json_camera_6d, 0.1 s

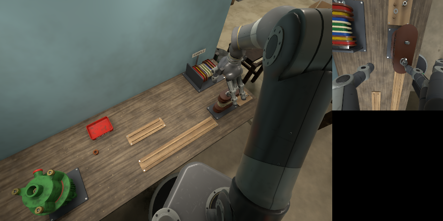R 292 -131 821, 0 50 86, 54 73 -43, 84, tips 0 -49 176, 30 123 159, 0 58 178, -30 125 157. Base. Head 29 60. Camera 847, 0 -50 -87
{"arm": {"position": [0.292, -0.131, 0.821], "rotation": [0.843, -0.466, 0.269, 0.538, 0.727, -0.428], "gripper": 0.084, "thumb": [0.000, -0.049, 0.176], "index": [0.030, 0.123, 0.159], "middle": [0.000, 0.058, 0.178], "ring": [-0.030, 0.125, 0.157]}, "base": [0.000, 0.000, 0.000], "head": [0.507, 1.049]}

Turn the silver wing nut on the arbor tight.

{"arm": {"position": [0.284, -0.136, 0.823], "rotation": [0.846, -0.461, 0.267, 0.533, 0.733, -0.423], "gripper": 0.067, "thumb": [0.000, -0.049, 0.176], "index": [0.030, 0.126, 0.156], "middle": [0.000, 0.018, 0.172], "ring": [-0.030, 0.125, 0.157]}, "base": [0.000, 0.000, 0.000], "head": [0.507, 1.049]}
